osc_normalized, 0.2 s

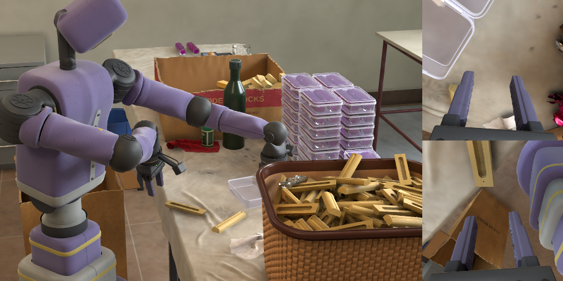R 154 201 783, -2 24 -97, 8 -97 -24, 35. L 433 341 774, 0 0 -100, 99 -12 0, 40. Camera 1179 -1156 1632, -49 78 -39, 85 53 1

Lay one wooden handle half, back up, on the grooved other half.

[0.000, 0.000, 0.000, 0.000, 0.000, 0.000, -0.03, -0.161, -0.183, -0.007, 0.000, 0.000, 0.000, -0.18]
